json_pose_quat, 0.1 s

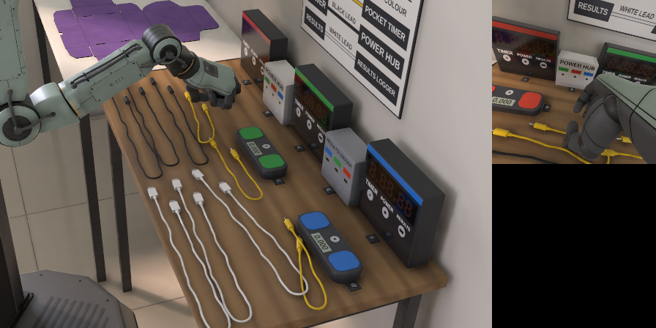R 412 327 846, -12 36 -92, 95 32 0, 9, tips 22 37 129, 24 76 131, 8 53 89, -14 48 80. Base. Camera 747 -1124 1702, -14 81 -57, 98 19 4
{"arm": {"position": [0.412, 0.327, 0.846], "rotation": [0.159, -0.571, -0.797, -0.115], "gripper": 0.009, "thumb": [0.022, 0.037, 0.129], "index": [0.024, 0.076, 0.131], "middle": [0.008, 0.053, 0.089], "ring": [-0.014, 0.048, 0.080]}, "base": [0.000, 0.000, 0.000]}

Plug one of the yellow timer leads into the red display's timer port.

{"arm": {"position": [0.412, 0.327, 0.834]}, "base": [0.000, 0.000, 0.001]}
